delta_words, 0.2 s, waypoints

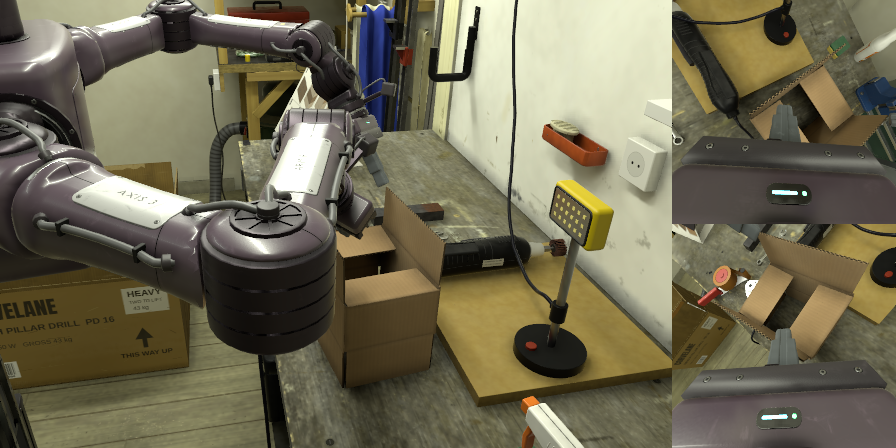R 21 454 815, 19 76 63, 82 23 -53, 0. L 91 457 1010, 44 82 -37, -37 -21 -90, 0. Base. Camera 765, 1 48 88, 100 -1 0

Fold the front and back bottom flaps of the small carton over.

R left 30 away 10 tipaway 2 ccw 7 tipright 5 L right 20 near 10 tipaway 1 cw 8 tipright 4 B500500500
